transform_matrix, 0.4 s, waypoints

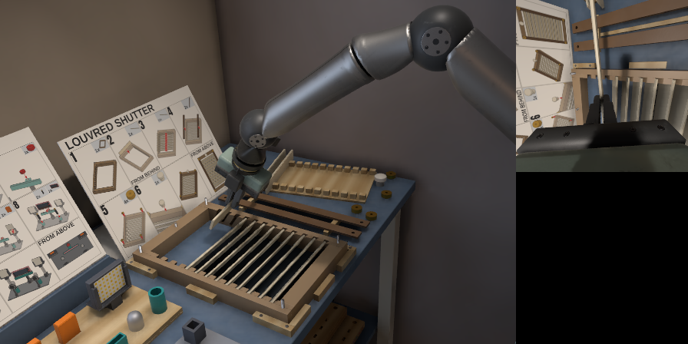R 742 58 900, 46 -9 -88, -89 -7 -46, 5. Base. Camera 118 818 1459, 52 -72 -45, -83 -55 -8
matrix: 0.024 -0.887 0.461 0.742 -0.993 -0.073 -0.088 0.058 0.111 -0.456 -0.883 0.900; gripper: 0.005
base: 0.000 0.000 0.000

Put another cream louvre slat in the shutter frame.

matrix: -0.044 -0.821 0.570 0.733 -0.997 0.001 -0.075 0.161 0.061 -0.571 -0.819 0.876; gripper: 0.000
